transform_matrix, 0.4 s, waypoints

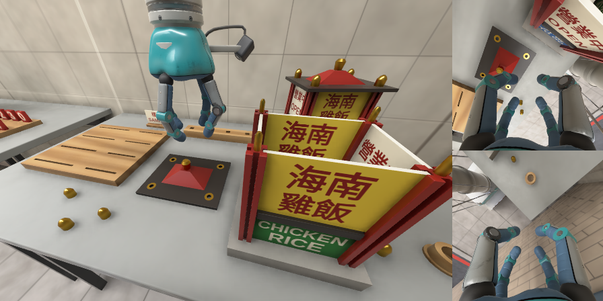R 273 -398 323, 0 0 -100, 8 -100 0, 37, tips 0 -25 123, 25 0 124, 0 25 123, -25 0 123. L 366 135 198, -1 -1 -100, -20 -98 1, 44, tips 0 29 123, 29 0 123, 0 -29 123, -28 0 123. Base. Head 15 35. Camera 162 23 308, 79 21 -57, 26 -97 0
right matrix: 0.996 0.084 0.002 0.273 0.084 -0.996 0.002 -0.398 0.002 -0.002 -1.000 0.323; gripper: 0.037; thumb: 0.000 -0.025 0.123; index: 0.025 0.000 0.124; middle: 0.000 0.025 0.123; ring: -0.025 0.000 0.123
left matrix: 0.980 -0.197 -0.012 0.366 -0.197 -0.980 -0.006 0.135 -0.010 0.008 -1.000 0.198; gripper: 0.044; thumb: 0.000 0.029 0.123; index: 0.029 0.000 0.123; middle: 0.000 -0.029 0.123; ring: -0.028 0.000 0.123
base: 0.000 0.000 0.000
head: 0.261 0.612

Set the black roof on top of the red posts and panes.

right matrix: 0.996 0.084 0.002 0.273 0.084 -0.996 0.002 -0.398 0.002 -0.001 -1.000 0.323; thumb: 0.000 -0.026 0.123; index: 0.026 0.000 0.123
left matrix: 0.955 0.295 -0.011 0.421 0.295 -0.955 -0.009 0.192 -0.013 0.006 -1.000 0.105; thumb: 0.000 0.028 0.123; index: 0.028 0.000 0.123; middle: 0.000 -0.028 0.123
head: 0.260 0.612
